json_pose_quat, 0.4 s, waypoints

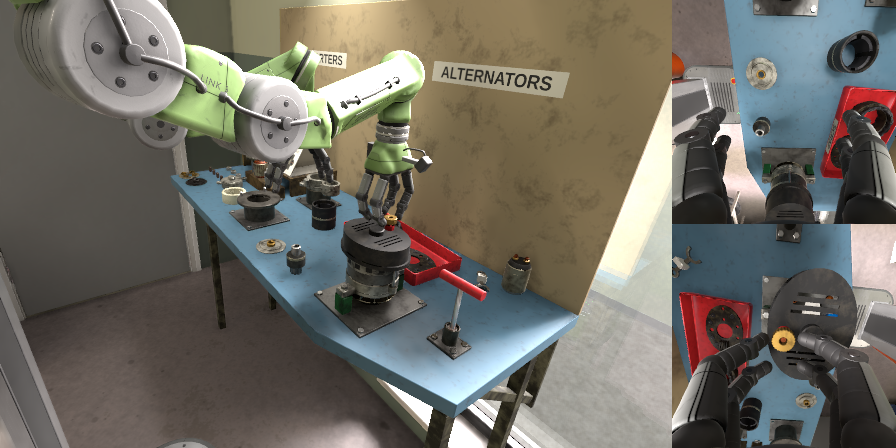R 558 -82 190, 0 0 -100, -99 -12 0, 31, tips 19 -24 147, 18 24 147, -18 23 147, -18 -23 146. L 507 161 195, 0 0 -100, 100 0 0, 126, tips 19 74 147, 18 -73 147, -18 -73 147, -18 74 147. Base. Camera 64 -592 500, 54 73 -43, 82 -58 4
{"right": {"position": [0.558, -0.082, 0.190], "rotation": [0.000, -0.749, 0.663, -0.001], "gripper": 0.031, "thumb": [0.019, -0.024, 0.147], "index": [0.018, 0.024, 0.147], "middle": [-0.018, 0.023, 0.147], "ring": [-0.018, -0.023, 0.146]}, "left": {"position": [0.507, 0.161, 0.195], "rotation": [0.000, 0.709, 0.706, -0.003], "gripper": 0.126, "thumb": [0.019, 0.074, 0.147], "index": [0.018, -0.073, 0.147], "middle": [-0.018, -0.073, 0.147], "ring": [-0.018, 0.074, 0.147]}, "base": [0.000, 0.000, 0.000]}

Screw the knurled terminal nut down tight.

{"right": {"position": [0.545, -0.091, 0.190], "rotation": [0.001, -0.968, 0.249, 0.000], "thumb": [0.018, -0.024, 0.147], "ring": [-0.018, -0.022, 0.146]}, "left": {"rotation": [0.002, 0.704, 0.710, -0.004], "ring": [-0.018, 0.075, 0.147]}, "base": [0.001, 0.000, 0.000]}
